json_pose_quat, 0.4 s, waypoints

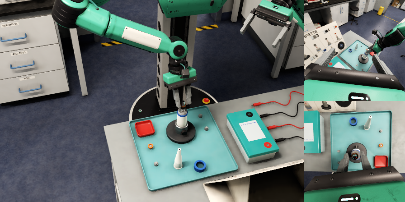R 536 -144 181, 39 9 -92, 22 -98 0, 33. L 513 107 421, 54 -68 -49, -79 -61 -3, 110. Camera 1448 -444 1191, -67 14 -73, 20 98 0
{"right": {"position": [0.536, -0.144, 0.181], "rotation": [0.022, -0.973, -0.109, -0.203], "gripper": 0.033}, "left": {"position": [0.513, 0.107, 0.421], "rotation": [0.211, 0.771, -0.389, 0.458], "gripper": 0.110}}

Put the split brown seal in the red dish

{"right": {"position": [0.536, -0.144, 0.173], "rotation": [0.021, -0.973, -0.105, -0.204], "gripper": 0.016}, "left": {"position": [0.512, 0.107, 0.422], "rotation": [0.211, 0.770, -0.390, 0.459]}}
